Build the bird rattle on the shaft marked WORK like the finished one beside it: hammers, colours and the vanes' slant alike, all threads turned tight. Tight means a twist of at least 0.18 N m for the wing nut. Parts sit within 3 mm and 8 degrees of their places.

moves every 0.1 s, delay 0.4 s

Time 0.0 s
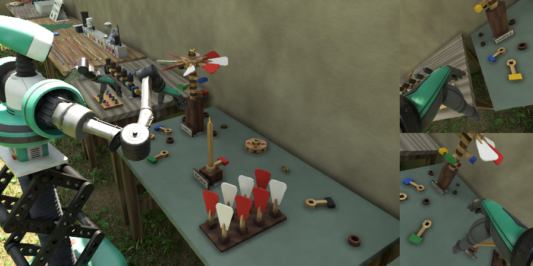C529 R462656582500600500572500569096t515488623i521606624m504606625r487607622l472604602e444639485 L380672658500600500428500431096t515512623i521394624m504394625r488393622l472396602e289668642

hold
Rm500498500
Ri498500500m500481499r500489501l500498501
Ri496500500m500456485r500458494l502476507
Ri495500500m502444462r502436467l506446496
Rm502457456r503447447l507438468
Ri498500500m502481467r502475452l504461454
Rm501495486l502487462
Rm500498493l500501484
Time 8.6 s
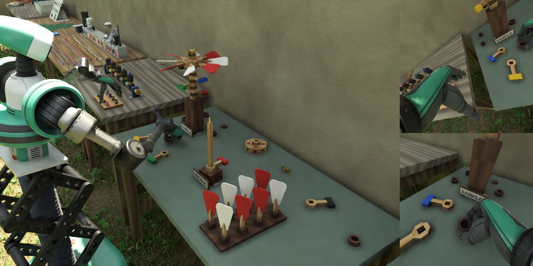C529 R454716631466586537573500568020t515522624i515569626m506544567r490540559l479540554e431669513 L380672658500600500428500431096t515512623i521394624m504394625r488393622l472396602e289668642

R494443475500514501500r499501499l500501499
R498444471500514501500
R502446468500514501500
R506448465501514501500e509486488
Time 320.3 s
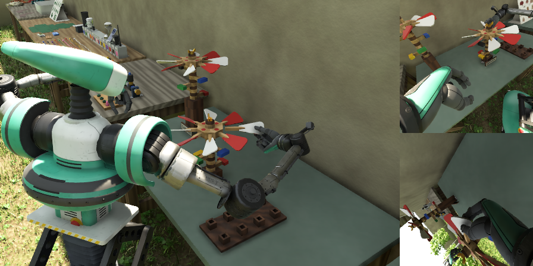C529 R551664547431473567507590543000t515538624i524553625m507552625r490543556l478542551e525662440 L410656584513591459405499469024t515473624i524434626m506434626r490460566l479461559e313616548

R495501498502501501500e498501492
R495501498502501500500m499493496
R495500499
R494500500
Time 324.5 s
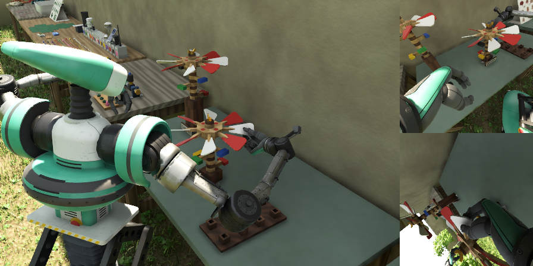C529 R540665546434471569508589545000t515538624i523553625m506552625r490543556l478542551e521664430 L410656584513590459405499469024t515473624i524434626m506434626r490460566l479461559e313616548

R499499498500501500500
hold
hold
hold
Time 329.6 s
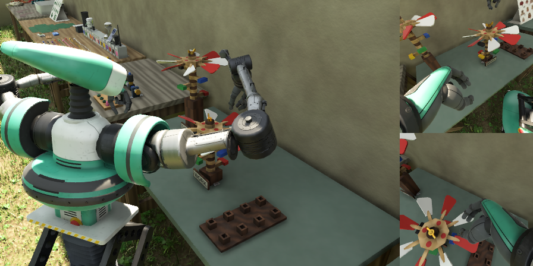C529 R527634538466591524576512564024t515528624i524566625m506566625r490540566l479539560e531618429 L410656584513590459405500469024t515473624i524434626m506434626r490460566l479461559e314616548

hold
hold
hold
hold
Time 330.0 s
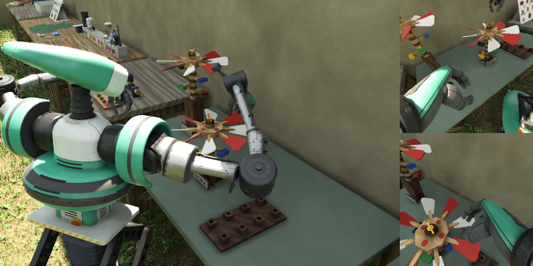C529 R527638537471591531573500568024t515528624i524566625m506566625r490540566l479539560e532635429 L410656584513590459405499469024t515473624i524434626m506434626r490460566l479461559e313616548

hold
hold
hold
hold
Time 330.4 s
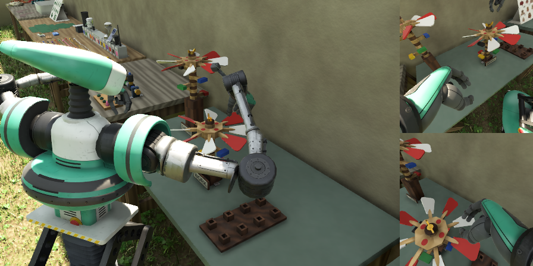C529 R526638537471591531573500568024t515528624i524566625m506566625r490540566l479539560e532634429 L410656584513591459405499469024t515473624i524434626m506434626r490460566l479461559e314615548

hold
hold
hold
hold
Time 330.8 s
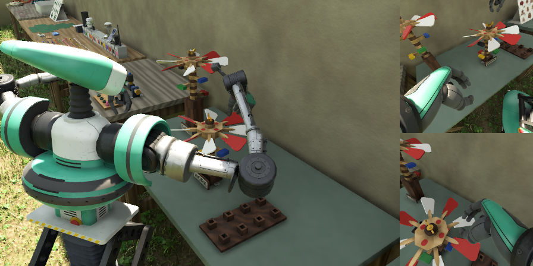C529 R526638537471591531573500568024t515528624i524566625m506566625r490540566l479539560e532634429 L410656584513591459405499469024t515473624i524434626m506434626r490460566l479461559e314615548

hold
hold
hold
hold
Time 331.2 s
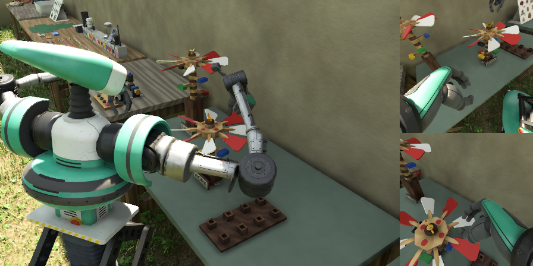C529 R527638537471591531573500568024t515528624i524566625m506566625r490540566l479539560e532634429 L410656584513590459405499469024t515473624i524434626m506434626r490460566l479461559e314615548

done
